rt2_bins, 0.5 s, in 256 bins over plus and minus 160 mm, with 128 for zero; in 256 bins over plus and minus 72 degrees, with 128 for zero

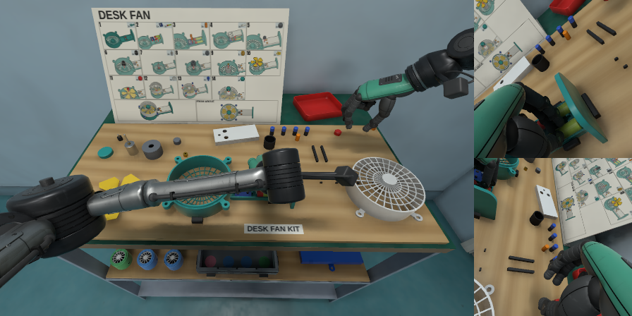R 569 -308 120, 0 0 -100, 44 90 0, 24, tips 15 27 125, 24 66 126, 6 66 125, -10 40 66, -22 39 60. L 426 -80 42, 0 -1 -100, -100 1 0, 3, tips 16 -39 124, 24 -58 126, 6 -57 126, -10 -40 66, -22 -39 60. Base. Head 0 40. Camera 147 0 469, 66 0 -75, 0 -100 0

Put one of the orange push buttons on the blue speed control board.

0 155 186 110 128 128 155 190 128 128 128 128 128 128 128 128 128 128 128 128 128 128 128 151 184 168 128 128 125 166 128 136 127 128 117 128 128 117 127 128 128 128 128 128 128 128 128 128 128 128
